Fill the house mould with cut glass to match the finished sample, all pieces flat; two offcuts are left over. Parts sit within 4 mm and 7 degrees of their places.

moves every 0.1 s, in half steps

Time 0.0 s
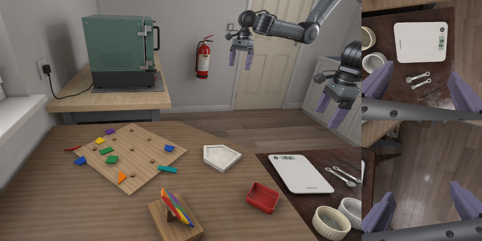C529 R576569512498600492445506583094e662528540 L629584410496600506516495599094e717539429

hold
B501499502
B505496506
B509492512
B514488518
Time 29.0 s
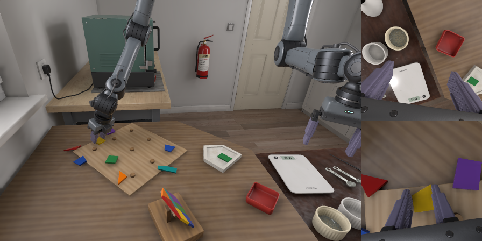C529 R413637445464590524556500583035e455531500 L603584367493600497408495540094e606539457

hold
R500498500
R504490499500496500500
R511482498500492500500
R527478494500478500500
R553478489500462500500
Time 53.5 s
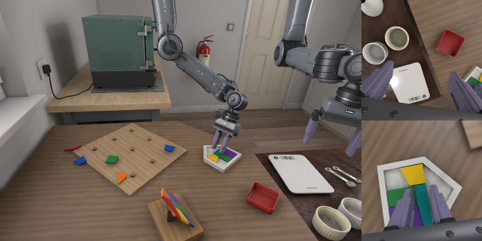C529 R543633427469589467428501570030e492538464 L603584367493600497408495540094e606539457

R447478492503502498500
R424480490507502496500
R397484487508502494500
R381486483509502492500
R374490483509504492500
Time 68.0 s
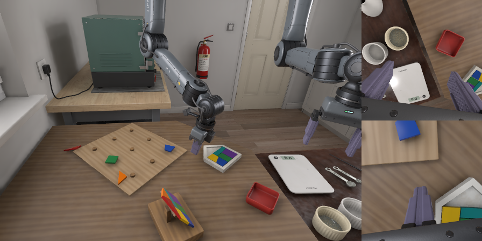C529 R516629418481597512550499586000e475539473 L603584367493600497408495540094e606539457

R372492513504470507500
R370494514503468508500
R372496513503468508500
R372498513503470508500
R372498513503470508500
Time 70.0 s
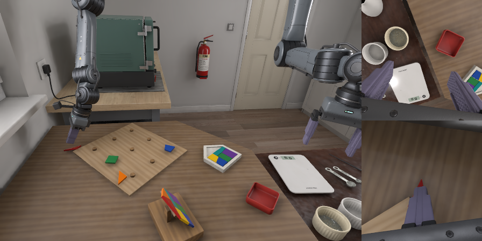C529 R389633431460588477449500586000e412502483 L603584367493600497408495540094e606540457

R496502501
hold
hold
R500510500
R500518500
R501520502
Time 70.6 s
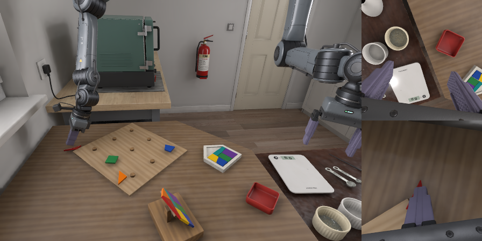C529 R389635431459588477449500586000e413504482 L603584367493600497408495540094e606540457

R500520500
R500514500
R500506500
R499506503
R496506505
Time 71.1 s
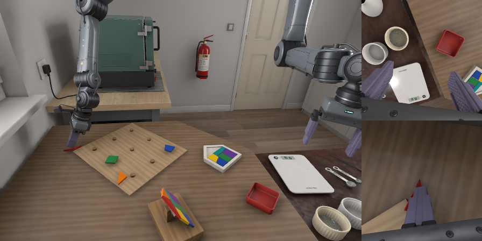C529 R389637431460588476449500586000e415506482 L603584367493600497408495540094e606539457

R494506509
R493508512
R493506512
R493506512
R493506512
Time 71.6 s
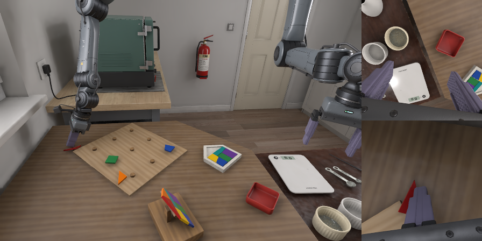C529 R387638434460588476449500586000e415506482 L603584367493600497408495540094e606540457

R496504508
R495504511
R492500513
R490500514
R490500514
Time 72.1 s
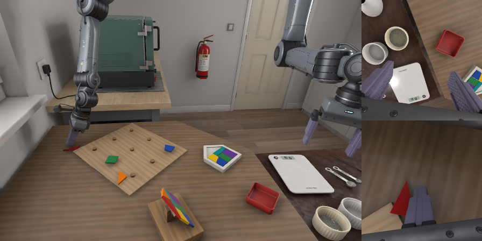C529 R385639437459588477449500586000e415506483 L603584367493600497408495540094e606540457

R491500516
R492498513
R494496506
R498488501
R500466500
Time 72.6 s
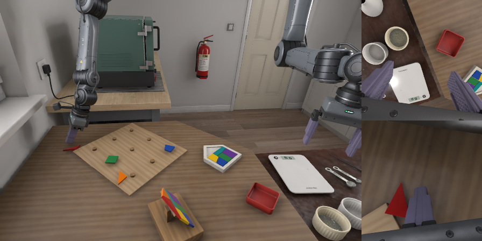C529 R384637439459588477449500586000e414504484 L603584367493600497408495540094e606540457

R500450500
R500464500
hold
hold
hold
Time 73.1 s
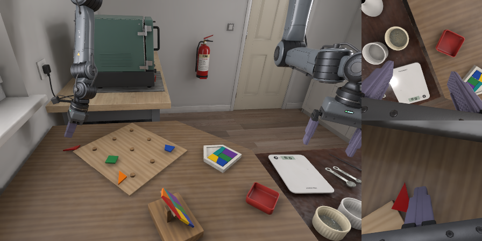C529 R384631439459588477450500586000e410498485 L603584367493600497408495540094e606540457

hold
hold
R506500491494498492540
R516500480489494483540
R525500469482490473540
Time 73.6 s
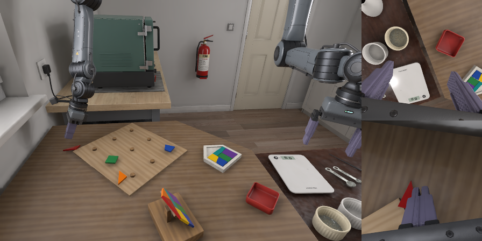C529 R386631436468590470447509584010e409497485 L603584367493600497408495540094e606540457

R535502462478488467540
R530502466480488470529
R521502477487492480500
R511500488493496490500
hold
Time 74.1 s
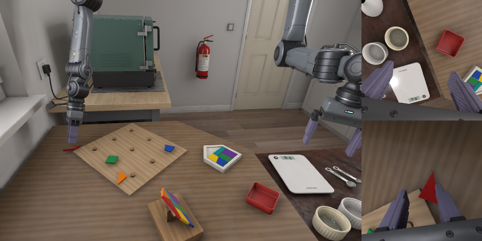C529 R392631430489590457445530578047e410498485 L603584367493600497408495540094e606540457

hold
R497510499
R497522499
R502528499
R501526502
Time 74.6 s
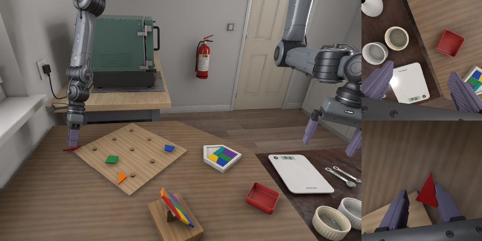C529 R392636430489589457445530578047e412502485 L603584367493600497408495540094e606540457

R501520502
R500512500499500498500
hold
hold
R498502501501500502487
hold
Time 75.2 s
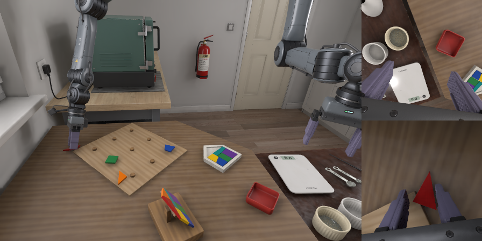C529 R392638430489589457445531578046e414505484 L603584367493600497408495540094e606539457

R498502501500500500500
hold
hold
hold
hold
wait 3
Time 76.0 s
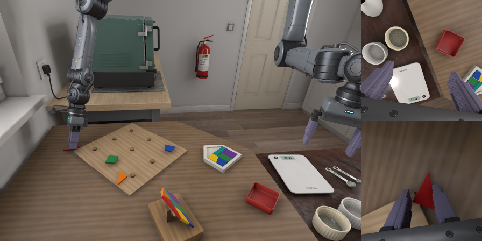C529 R392638430489590457445531578037e414505484 L603584367493600497408495540094e606540457

R502490499
R509480499500498500500
R532472501503494501500
R560468501504488502500
R590470498505484504500
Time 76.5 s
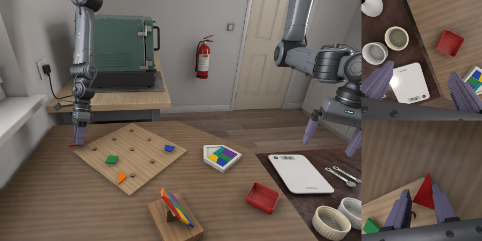C529 R399632430490590458441529576037e410498486 L603584367493600497408495540094e606540457

R611474498505480504500
R621478499505478504500
R623484500505480504500
R621488499503480505500
R623490497504478507500
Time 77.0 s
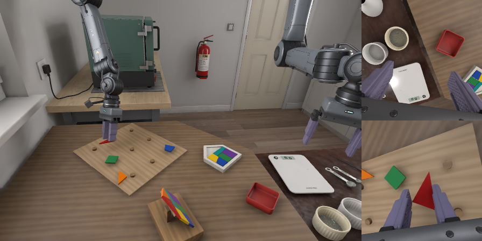C529 R435626429494592461425522562037e410497487 L603584367493600497408495540094e606540457

R623492497504478507500
R623494497503480505500
R624496499503480505500
R621498499503480505500
R621498499503480505500
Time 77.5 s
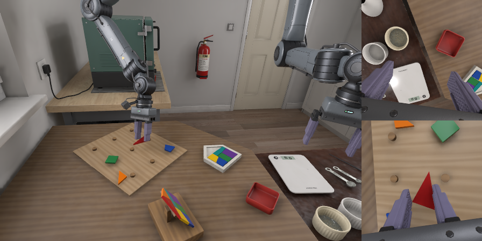C529 R469625429496593463413515547037e418509486 L603584367493600497408495540094e606540457

R621500499504480507500
R623502497503480508500
R623502497502478506500
R623504500502478506500
R621506499503480508500
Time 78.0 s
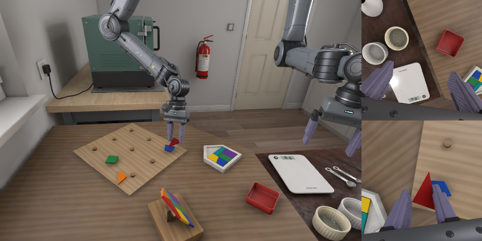C529 R504625428497594465404508528037e435525481 L603584367493600497408495540094e606540457

R621508499503480508500
R621510499502480506500
R610512499502482506500
R598514500502484506500
R574518499501486504500
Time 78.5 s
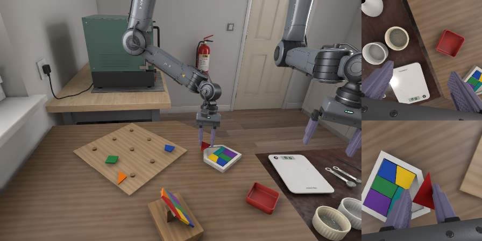C529 R534629428497594466401501511037e459536470 L603584367493600497408495540094e606540457

R549520501499490503500
R523520502
R507516500
R500510500
hold
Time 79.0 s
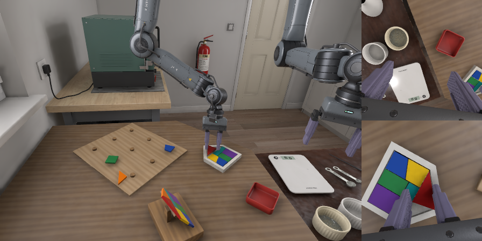C529 R539633428497594466400500508037e466538469 L603584367493600497408495540094e606540457

hold
hold
R497504499501500502500
R498506501502498503500
R498508501502498503500
R500508500
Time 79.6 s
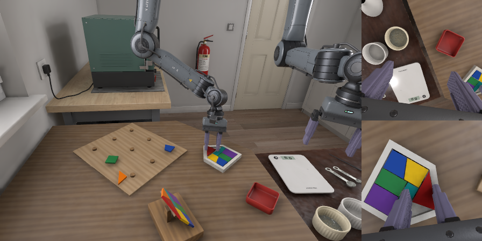C529 R538635428496594467400498507037e467538469 L603584367493600497408495540094e606540457

R500506500
R500504500
hold
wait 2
R500500500500500500510
R500500500500500500509
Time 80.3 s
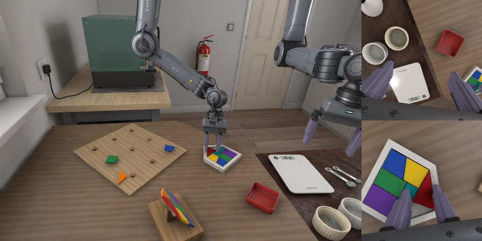C529 R538635428496594467400498507037e468538469 L603584367493600497408495540094e606540457

hold
hold
hold
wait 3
R494490499500508500493
R487482494502518499500
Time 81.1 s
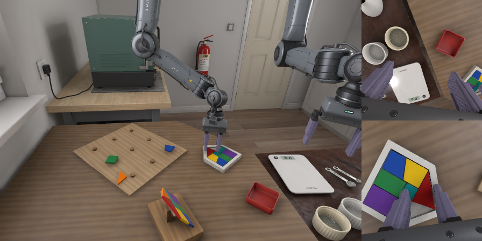C529 R538634428495594467401498510039e467538469 L603584367493600497408495540094e606540457

R470480487504532499500e494498516
R454480478504548499500e496498522
R441480472506562498500e496500527
R430484467508570497500
R424488464507572496500
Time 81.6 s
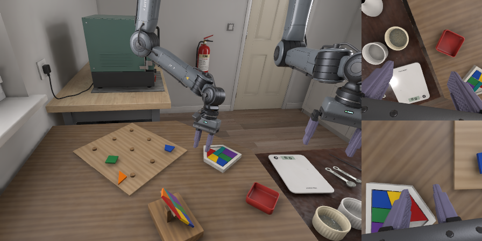C529 R524629421483596478417498555039e466538475 L603584367493600497408495540094e606539457

R424490464506574494500
R425492463504574492500
R425496463504574492500
R422496463503574493500
R421498464500574493500e549504513
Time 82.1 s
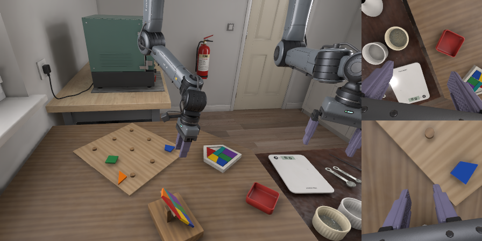C529 R503627412482598496474499596039e473538484 L603584367493600497408495540094e606539457

R421498464500574493500
R424500464500574493500
R421500461497574492500
R422500463496574493500
R422502465496574493500
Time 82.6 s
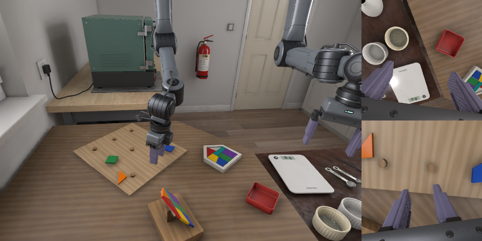C529 R481627402491599505544499590039e487539481 L603584367493600497408495540094e606539457

R422504463494574494500
R422506463492574496500
R425506466493572497500e525494433
R430508470493566497500
R443510473494556499500
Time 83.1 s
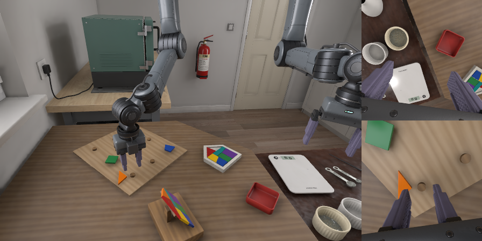C529 R461629392500600502591499541039e495538464 L603584367493600497408495540094e606539457

R459512482496540501500
R475512488496526501500
R489508495498512501500
R496502498500504500500
R498500501
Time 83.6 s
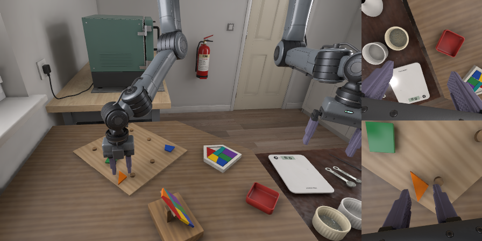C529 R455631389500600500598500519039e495537457 L603584367493600497408495540094e606539457

hold
R498500501
R487504499500498500500
R475508495
R467516493
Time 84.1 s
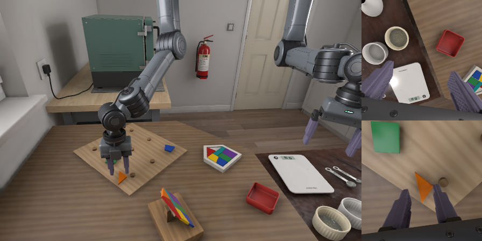C529 R453632389500600500598500520039e493537456 L603584367493600497408495540094e606539457

R468524492
R479522497
R492516498
R500512500
R500506500
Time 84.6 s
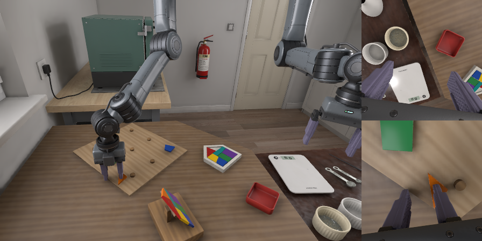C529 R447637388500600500598500520039e489536452 L603584367493600497408495540094e606539457

R496502498
R493502497
R489502498
R487502499
R487502499
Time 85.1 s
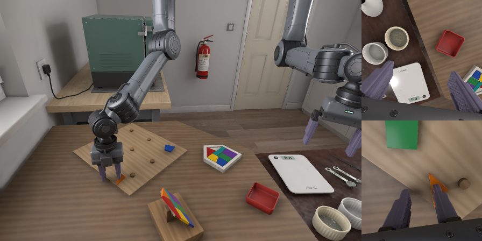C529 R445638388501600500598499520040e487536451 L603584367493600497408495540094e606539457

R488502501
R493496500
R500490500
R519484504
R536484507
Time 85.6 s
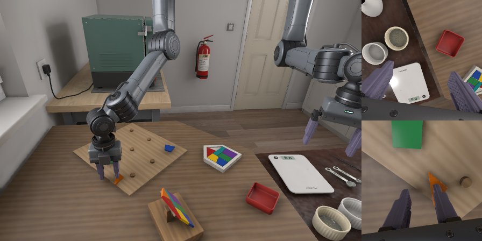C529 R445635388500600500598500520039e488536452 L603584367493600497408495540094e606539457

R536490507
R528494506
R516496502
hold
hold
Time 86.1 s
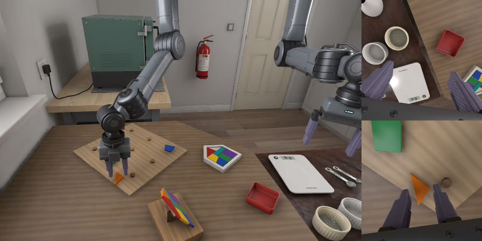C529 R452634389500600500598500520039e492537456 L603584367493600497408495540094e606539457

hold
R500508500
R502516499
R502518499
R500516500
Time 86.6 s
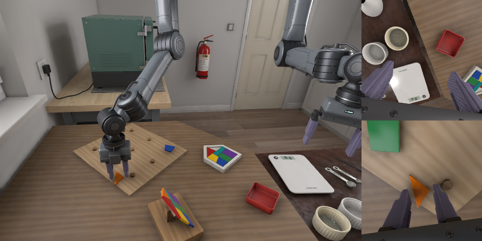C529 R452636389500600500598500520039e492537454 L603584367493600497408495540094e606539457

R500512500
R500506500
R500502500
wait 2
R500500500500500500484
hold
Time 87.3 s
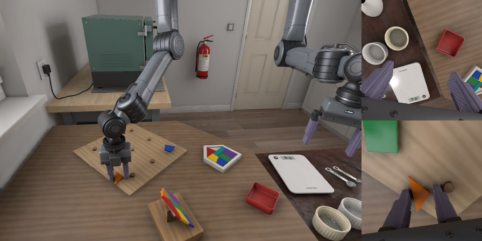C529 R452638389500600500598500520039e491537453 L603584367493600497408495540094e606539457

hold
hold
hold
hold
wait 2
R500492500500496500500
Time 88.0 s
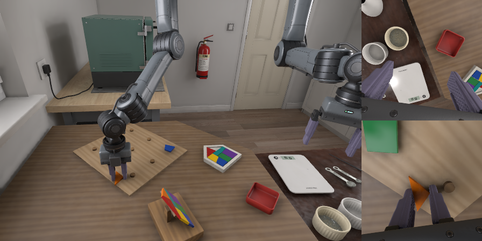C529 R452638389500600500598500520028e491537453 L603584367493600497408495540094e606539457

R504484502500490500500
R514482507500476500500
R525482512500460500500e510506537
R537482519500444500500e509508549
R546482522500430500500e504508560
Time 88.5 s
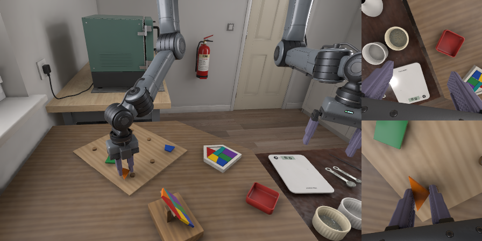C529 R459633392500600500584500555028e493538462 L603584367493600497408495540094e606539457

R551486526500426500500
R551488526500426500500
R553490525500424500500
R551492526502424499500
R551494526501426497500
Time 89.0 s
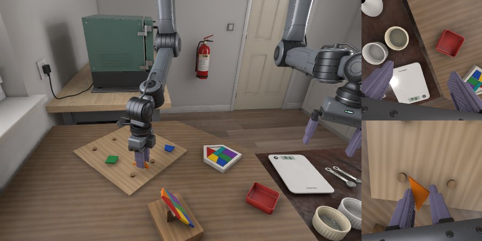C529 R473630399500600501526500597028e490539479 L603584367493600497408495540094e606539457

R553496525499426498500
R553496525500426500500
R551496526500426500500e478496532
R551496526499426498500e477496527
R554498527501428497500e469496523
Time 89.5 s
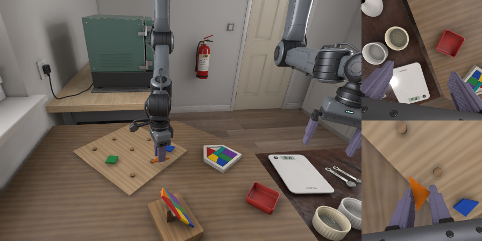C529 R488629407500600500455500589028e483538489 L603584367493600497408495540094e606539457

R551498526500426500500e464496514
R553498525500426500500
R554500527502426499500
R550500524502426499500
R550500524499426498500
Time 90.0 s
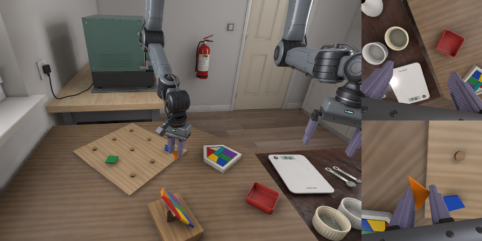C529 R502628414500600500407499537028e472537490 L603584367493600497408495540094e606539457

R553500525499426498500
R554500527500426500500e475500481
R553500525502426499500
R554502527502426499500
R551502526500426500500
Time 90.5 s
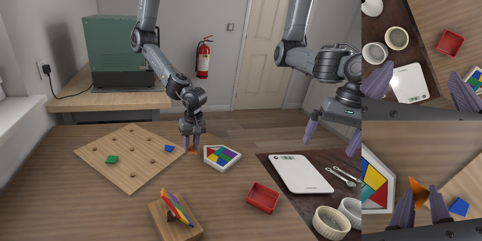C529 R517629421499600500406499466028e464537484 L603584367493600497408495540094e606539457

R551502526500426500500
R553502525502426499500
R554504524502426499500e496500440
R554504527502426499500e498498425
R551504526502426499500e508494418
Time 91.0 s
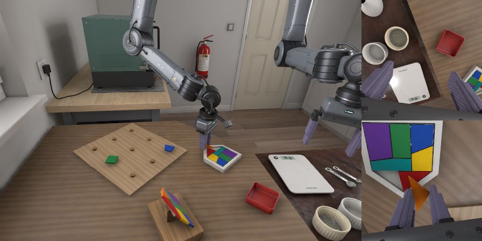C529 R532630428500600500452500412028e461537467 L603584367493600497408495540094e606540457

R550506524502428499500e518492416
R549508523502434499500e528490419
R542508520502440499500e534490432
R533508517500452500500e531490446
R522510512500466500500e528490455
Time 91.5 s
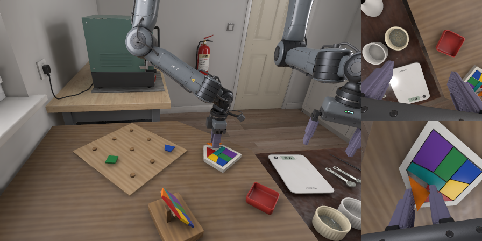C529 R542632434500600500504500400028e468534447 L603584367493600497408495540094e606539457

R511512505502484499500e519492471
R504514499502496499500e512494482
R500510500500500500500
hold
hold
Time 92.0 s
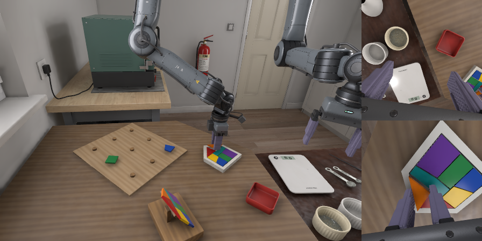C529 R543634434500600500511500401028e471533442 L603584367493600497408495540094e606539457

R500502500
R500506500
R500508500
R502508499
R500506500
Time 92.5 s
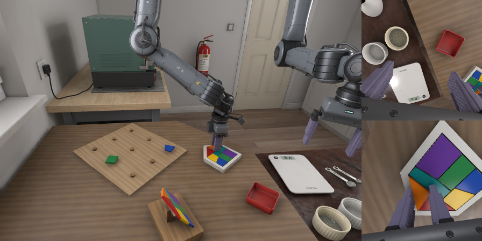C529 R543636434500600500511500401028e472533442 L603584367493600497408495540094e606539457

R500504500
hold
hold
hold
R500500500500498500510
R500500500500498500509
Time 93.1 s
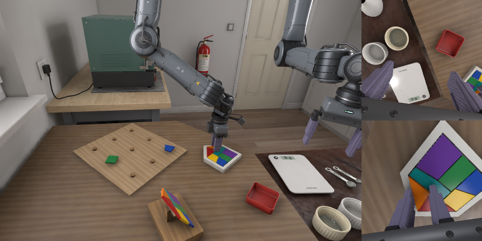C529 R543636434500600500512500401028e472533442 L603584367493600497408495540094e606539457

hold
hold
hold
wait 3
R499484498501500494540
R499464496502500484540
